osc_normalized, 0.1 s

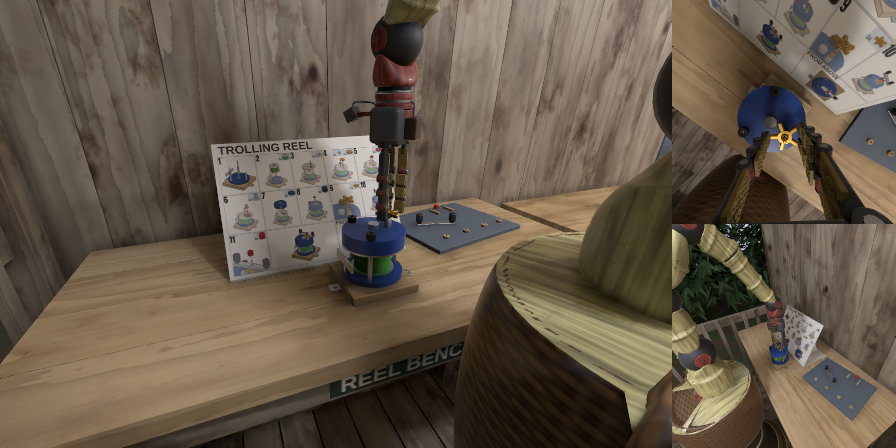R 425 5 163, 0 0 -100, 45 -89 0, 44. Camera 9 408 361, 77 -52 -38, -56 -83 -1

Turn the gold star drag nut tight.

[0.000, 0.000, 0.000, 0.000, -0.001, -0.072, 0.12]
